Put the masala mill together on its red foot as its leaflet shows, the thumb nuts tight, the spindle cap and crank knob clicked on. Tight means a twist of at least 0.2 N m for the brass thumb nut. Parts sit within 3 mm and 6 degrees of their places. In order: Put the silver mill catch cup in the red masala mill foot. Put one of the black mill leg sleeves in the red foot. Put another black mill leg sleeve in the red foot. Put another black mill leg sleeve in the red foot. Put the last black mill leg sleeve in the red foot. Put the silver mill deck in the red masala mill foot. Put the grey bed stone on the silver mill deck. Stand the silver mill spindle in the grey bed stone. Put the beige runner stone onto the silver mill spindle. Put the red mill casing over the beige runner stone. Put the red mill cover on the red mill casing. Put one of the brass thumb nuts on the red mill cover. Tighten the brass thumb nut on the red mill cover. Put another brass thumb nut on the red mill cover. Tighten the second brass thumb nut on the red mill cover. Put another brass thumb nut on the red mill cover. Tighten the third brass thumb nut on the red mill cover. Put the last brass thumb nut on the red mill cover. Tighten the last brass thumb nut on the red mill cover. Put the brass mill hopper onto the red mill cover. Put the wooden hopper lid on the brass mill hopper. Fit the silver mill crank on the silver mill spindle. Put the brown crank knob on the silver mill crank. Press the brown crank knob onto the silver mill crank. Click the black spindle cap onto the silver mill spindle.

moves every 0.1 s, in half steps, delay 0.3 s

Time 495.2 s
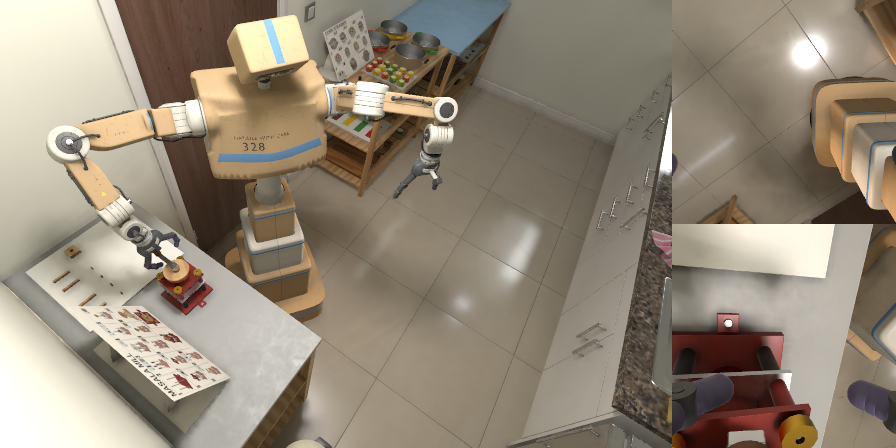C553 R384794421523596518549473583063t500463637i500542637e343684435 L591728458500600500406500465126t500575646i500426647e540654473

R494476494496502504500
R487454487489504508500
R483436483483506514500
R479426481481506518500
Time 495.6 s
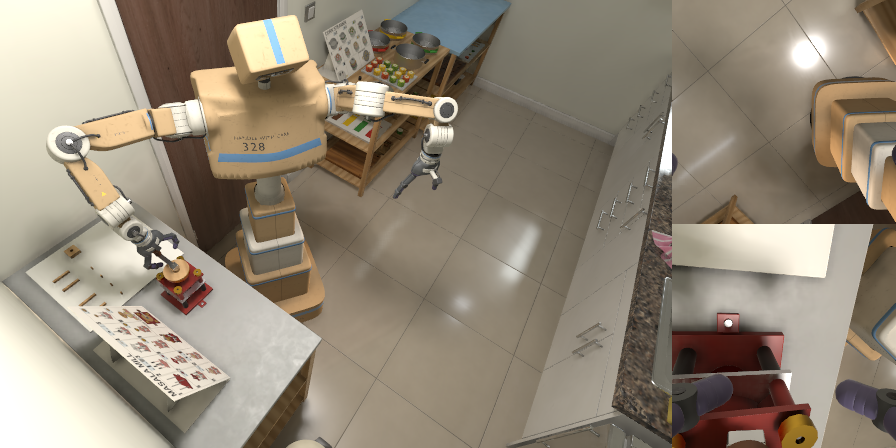C553 R383793421522596518549473583058t500463637i500537637e343684435 L591728458500600500406500465126t500575646i500426647e540654473

R480430486484506515500
R487446493489504511500
R493468498494502508500
hold
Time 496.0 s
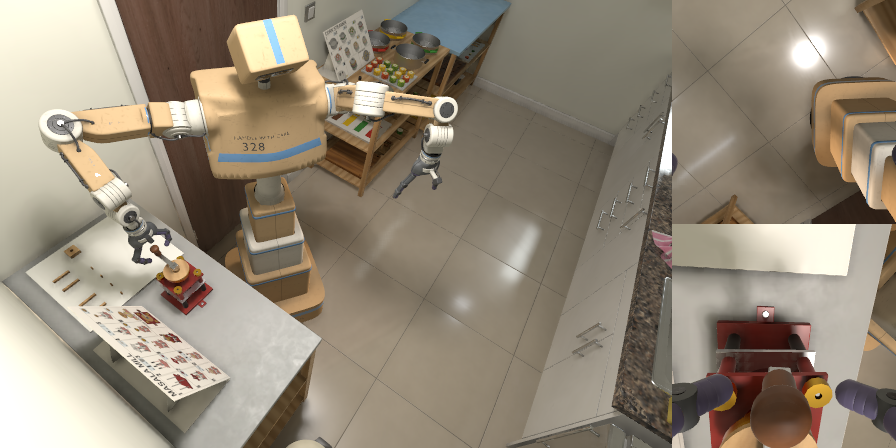C553 R380780416513599504554489583058t500463637i500537637e339679443 L591728458500600500406500465126t500575646i500426647e540654473

hold
hold
R494476503t500502498i500494493
R484460504t500511493i500488493
